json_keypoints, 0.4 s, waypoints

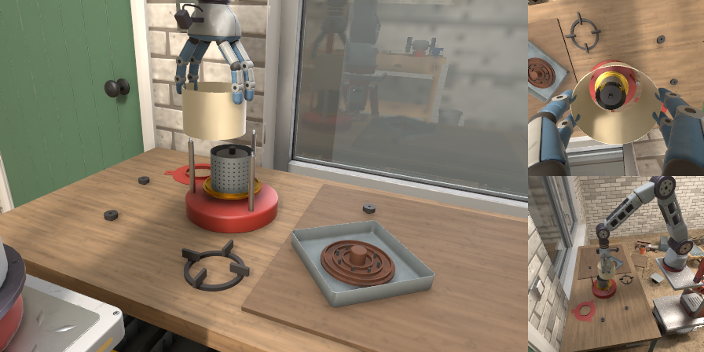R 749 22 273, 0 1 -100, 14 99 1, 113, tips 19 -64 147, 18 64 147, -18 64 147, -18 -65 147. Camera 119 -330 402, 86 33 -39, 38 -93 4
{"arm": {"points": [749.0, 21.1, 393.4, 739.6, -43.8, 273.0, 757.8, 87.6, 273.8], "thumb": [18.6, -64.5, 147.4], "index": [18.4, 64.2, 147.4], "middle": [-18.4, 64.4, 147.5], "ring": [-18.4, -64.6, 147.1]}}

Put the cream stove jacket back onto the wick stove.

{"arm": {"points": [784.3, 1.6, 389.4, 776.7, -56.3, 269.2, 792.9, 60.4, 269.6], "thumb": [18.3, -51.1, 149.4], "index": [18.4, 41.5, 150.3], "middle": [-18.4, 41.7, 150.2], "ring": [-18.4, -41.9, 150.0]}}
